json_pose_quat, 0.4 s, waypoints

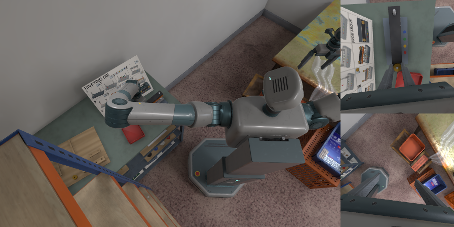R 452 -414 314, 0 0 -100, 0 -100 0, 128. L 252 649 124, 0 0 -100, -64 -77 0, 27. Base. Camera -306 398 1253, 42 4 -91, 3 -100 -3
{"right": {"position": [0.452, -0.414, 0.314], "rotation": [0.000, -1.000, 0.000, 0.001], "gripper": 0.128}, "left": {"position": [0.252, 0.649, 0.124], "rotation": [0.002, 0.941, -0.339, -0.002], "gripper": 0.027}, "base": [0.000, 0.000, 0.000]}

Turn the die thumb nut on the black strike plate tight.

{"left": {"position": [0.251, 0.650, 0.124], "rotation": [0.002, 0.660, -0.752, -0.002], "gripper": 0.016}}
